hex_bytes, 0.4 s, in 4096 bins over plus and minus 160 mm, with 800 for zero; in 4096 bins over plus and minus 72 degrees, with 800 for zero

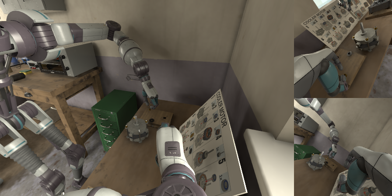R 46 365 295, 7 82 56, 10 -57 82, 19, tips 24 31 133, 25 86 135, 8 54 93. L -1 489 718, -3 100 2, -63 -4 78, 9, tips 24 -37 133, 26 -79 135, 9 -54 93. Base. Camera 535, -2 51 86, 100 4 0

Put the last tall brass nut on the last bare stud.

800800800800800800D6E8008008008008008008008008007FF7FD81E800800800ED9800800800800800800800800800800800800
